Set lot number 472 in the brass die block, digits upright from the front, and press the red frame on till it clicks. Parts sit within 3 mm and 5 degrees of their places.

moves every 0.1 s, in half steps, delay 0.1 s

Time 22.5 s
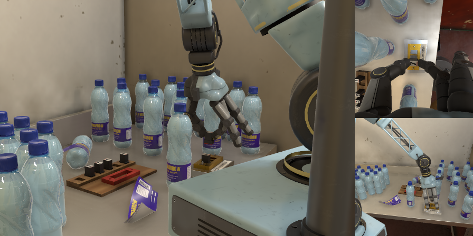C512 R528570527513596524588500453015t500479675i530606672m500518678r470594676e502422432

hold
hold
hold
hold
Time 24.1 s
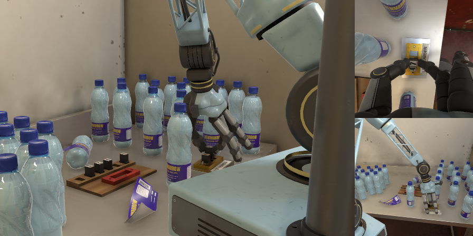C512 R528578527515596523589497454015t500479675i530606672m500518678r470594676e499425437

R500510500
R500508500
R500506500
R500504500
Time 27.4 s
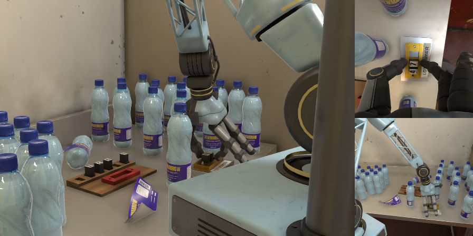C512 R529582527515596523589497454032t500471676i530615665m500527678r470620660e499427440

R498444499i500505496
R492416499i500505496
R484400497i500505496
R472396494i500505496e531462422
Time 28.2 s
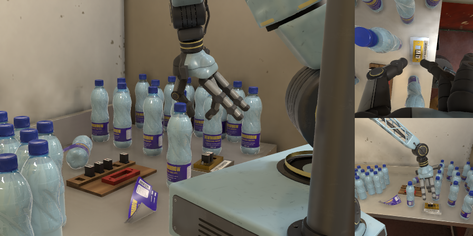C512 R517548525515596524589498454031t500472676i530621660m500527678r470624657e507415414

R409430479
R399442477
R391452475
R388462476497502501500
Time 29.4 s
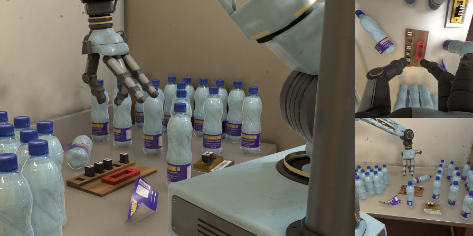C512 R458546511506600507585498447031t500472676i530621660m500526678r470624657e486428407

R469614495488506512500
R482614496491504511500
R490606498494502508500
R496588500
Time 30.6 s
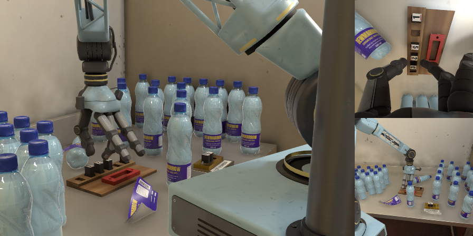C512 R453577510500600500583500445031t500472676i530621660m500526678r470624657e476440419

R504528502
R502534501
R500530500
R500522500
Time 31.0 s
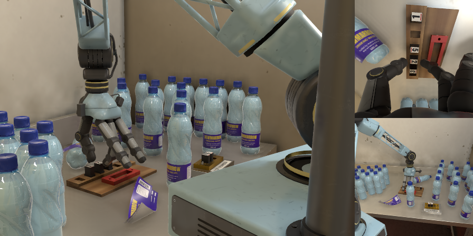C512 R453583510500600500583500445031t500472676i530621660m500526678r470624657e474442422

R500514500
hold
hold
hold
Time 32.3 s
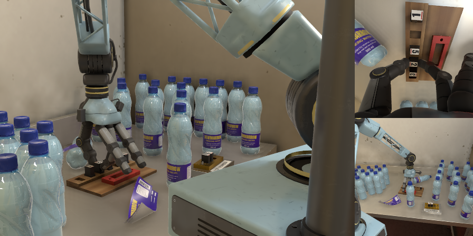C512 R453585510500600500583500445016t500478675i530621660m500517677r470622659e473443422

R500488500i500492506m500474488r500492506
R500476500t500515494i500492506m500476489r500492506
R500464500i500492505m500477490r500492506
R500462500t500514495i500492505m500478491r500492505
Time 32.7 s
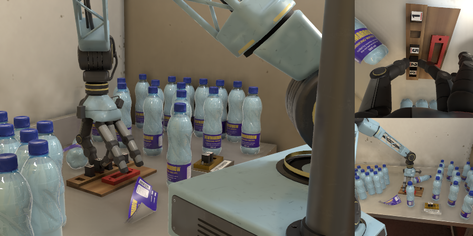C512 R453581510500600500583500445015t500479675i530611668m500517677r470612667e475441421

R500476500t500513495i500492505m500479491r500492505
Ri500492505
Ri500492505m500480491r500494503
Ri500494503m500480492r500495503
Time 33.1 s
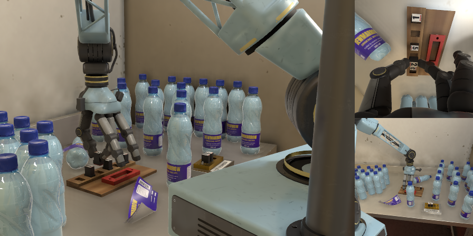C512 R453578510500600500583500445015t500479675i530601674m500517677r470604672e476440420

Rt500512496i500497501r500497501
Ri500498500r500495502
Ri500489504r500491504
Ri500480508r500480508
Ri500480507r500480507
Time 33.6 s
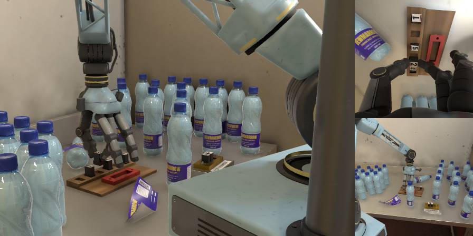C512 R453578510500600500583500445015t500479675i530596676m500517678r470597675e476440420

Ri500480506r500480507
Ri500479505r500479505
Ri500480503r500479504
Ri500484502
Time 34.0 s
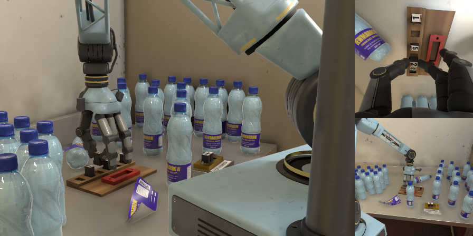C512 R453578510500600500583500445015t500479675i530568685m500517678r470570684e476440420

Ri500490500r500488501
hold
hold
Ri500502498r500504497
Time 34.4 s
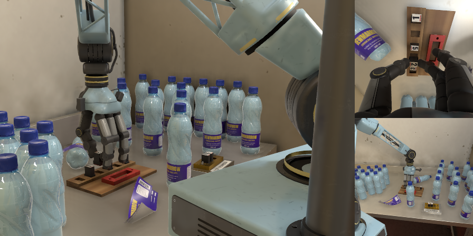C512 R453578510500600500583500445015t500479675i530554686m500517678r470555686e476440420

Ri500493499r500495499
Ri500492499r500493499
Ri500490499r500489499
Ri500492498r500492499
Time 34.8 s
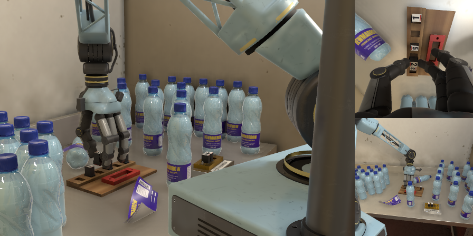C512 R453578510500600500583500445015t500479675i530549684m500517678r470551685e476440420

Ri500494498r500493498
Ri500494498r500494498
hold
hold
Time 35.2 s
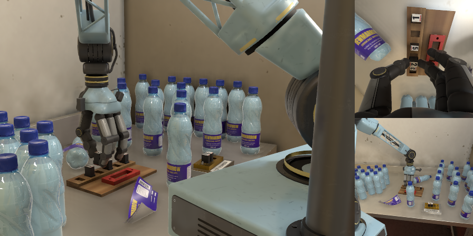C512 R453578510500600500583500445015t500479675i530540682m500517678r470542682e476440420

Ri500494497r500494497
hold
Ri500495497r500494497
Rr500496498
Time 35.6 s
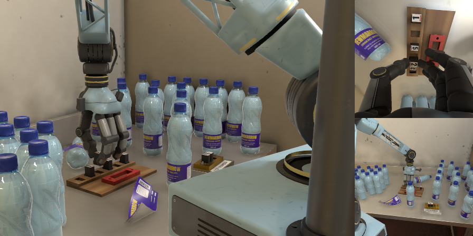C512 R453578510500600500583500445015t500479675i530534679m500517678r470535679e476440420

Ri500499499
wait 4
R502476501
R508450501500498500500
R525422507500484500500
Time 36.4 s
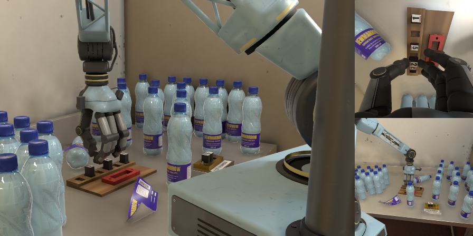C512 R454574511500600500584500445015t500479675i530533678m500517678r470533678e478438419

R545412511498468499500e557446495
R564414520498448499500e572440506
R574424520500430500500e580440516
R576440521500416500500
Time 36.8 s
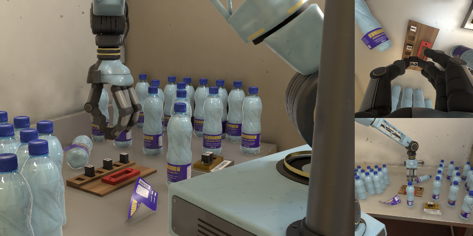C512 R465557514500600500597500475015t500479675i530533678m500517678r470533678e492426420

R572452519500410500500
R570460520498410499500
R570464520498410499500
R572466521500410500500
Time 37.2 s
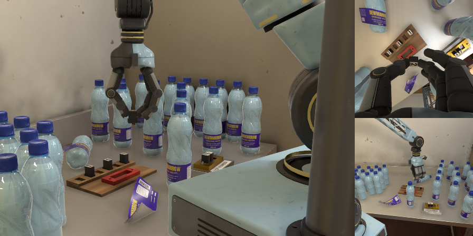C512 R477549517500600500596500529015t500479675i530533678m500517678r470533678e504418424

R572470521500412500500
R572472521500414500500
R570474520498414499500
R571478518498414499500
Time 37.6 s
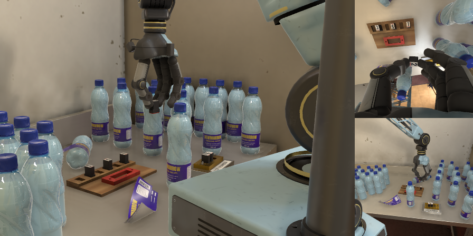C512 R493543522500600500556500583015t500479675i530533678m500517678r470533678e522411429

R572482519500416500500
R570488520500418500500
R570492520500418500500
R568500519500420500500
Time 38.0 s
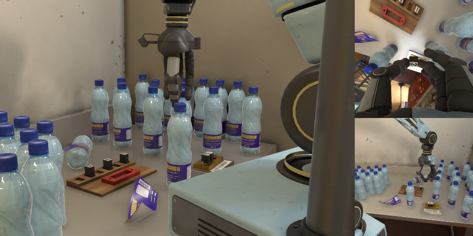C512 R506540525500600500508500600015t500479675i530533678m500517678r470533678e530409431

R566508519500422500500
R564516518500424500500e518500519
R559528515500424500500
R556540516500426500500
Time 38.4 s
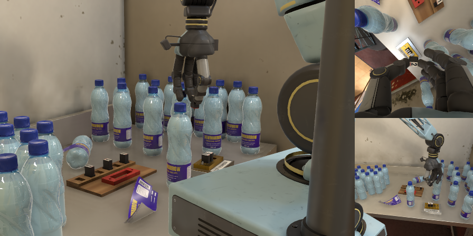C512 R519542529500600500456500590015t500479675i530533678m500517678r470533678e536408434

R553560515500428500500
R546584514500430500500
R533600508500440500500
R522600505500460500500
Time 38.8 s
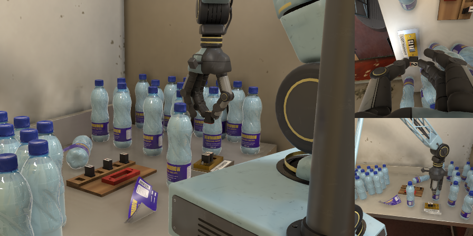C512 R529556532500600499418500557015t500479675i530533678m500517678r470533678e538410443

R512584503502482501500
R504564500502494501500
R500540500
hold
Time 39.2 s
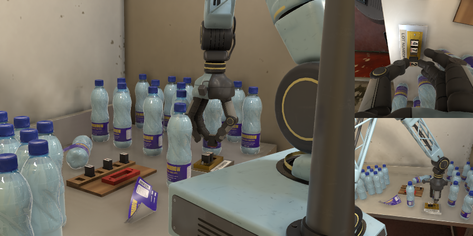C512 R531572532500600500411500546015t500479675i530533678m500517678r470533678e535416455

R500504500
hold
hold
hold
R500502500
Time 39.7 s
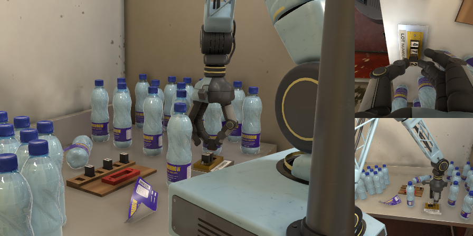C512 R531573532500600500411500546015t500479675i530533678m500517678r470533678e535417456

R498506499500498500500
R498510499
R500512500
R500512500
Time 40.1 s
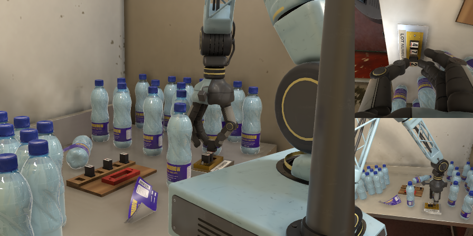C512 R531574532500600500411500546015t500479675i530533678m500517678r470533678e534417457

R500512500
R498510499
R501510498
R500510500
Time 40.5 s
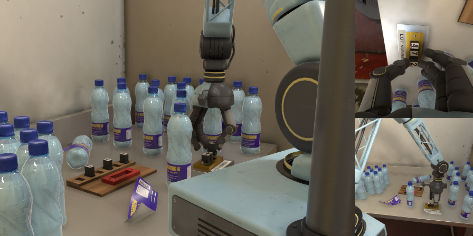C512 R531577532500600500411500546015t500479675i530533678m500517678r470533678e534419459

R500510500
R500510500
R500510500
R502508501
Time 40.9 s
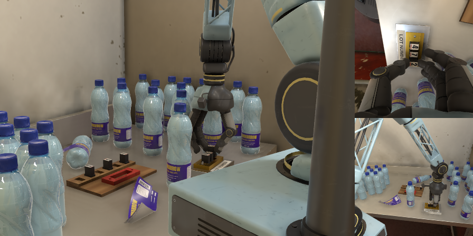C512 R531579532500600500411500546015t500479675i530533678m500517678r470533678e533419460

R502506501
R500506500
R500506500
R500508500
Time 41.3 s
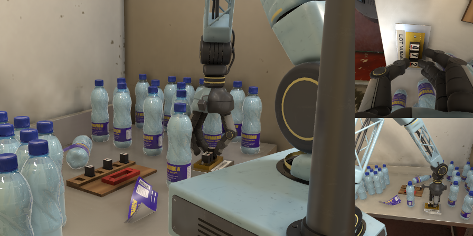C512 R531581532500600500411500546015t500479675i530533678m500517678r470533678e533420461

R500508500
R500510500
R500510500
hold
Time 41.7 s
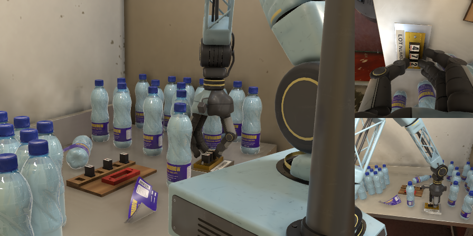C512 R531582532500600500411500546015t500479675i530533678m500517678r470533678e533421462

hold
Rt500492500m500506500
Rt500487500m500510499
Rt500483499m500508498
Rt500490500m500510500
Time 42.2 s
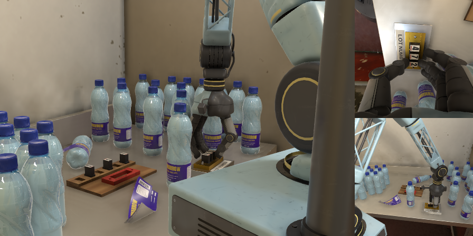C512 R531583532500600500411500546023t500475675i530533678m500521677r470533678e533421463

Rt500500501m500504501
Rt500505501m500501502
Rt500506501
hold
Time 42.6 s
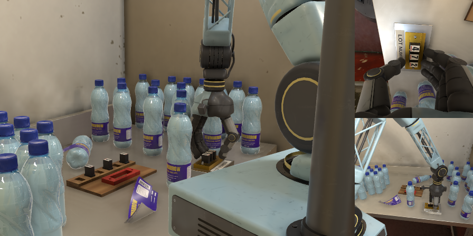C512 R531583532500600500411500546036t500468676i530533678m500528678r470533678e533421463

hold
Rm500499500
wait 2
R500486500
R500468500e500486476
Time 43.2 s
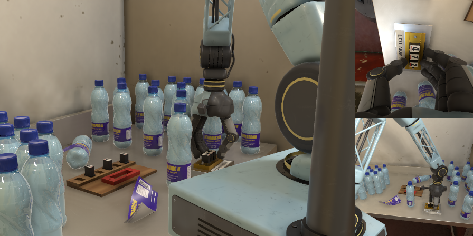C512 R531582532500600500411500546032t500471676i530533678m500527678r470533678e533421462

R503438499502498501500e510472454
R504414495500494500500
R505392494500486500500
R503384493500476500500
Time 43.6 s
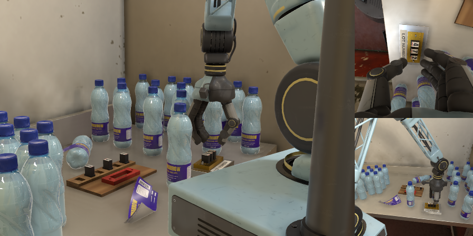C512 R532566532499600500409499542032t500471676i530533678m500527678r470533678e537414451

R491382491500468500500
R479388488498462499500
R463404486498460499500
R455426484498462499500
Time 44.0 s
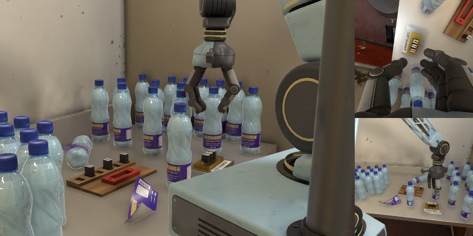C512 R528544529499600501402499519032t500471676i530533678m500526678r470533678e545407437

R466458489498474499500
hold
R498500499
hold
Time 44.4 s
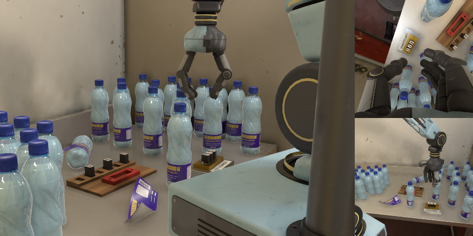C512 R524539528500600500400500507032t500471676i530533678m500526678r470533678e546406434

hold
R480514491500498500500t500497500i500574492m500504500r500574492
R455528482500492500500t500493500i500591480m500507500r500591480
R426544469500474500500t500490500i500579477m500510500
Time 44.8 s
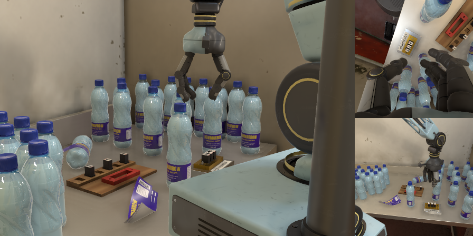C512 R520541526499600500400499505037t500469676i530588678m500529678r470588678e545406434

R410554462500456500500t500488500m500511500
R401560458500442500500t500488500i500511491m500512500r500511491
R397562456499434502500t500487500m500512500
R398562454499430502500t500487500m500512500r500502498
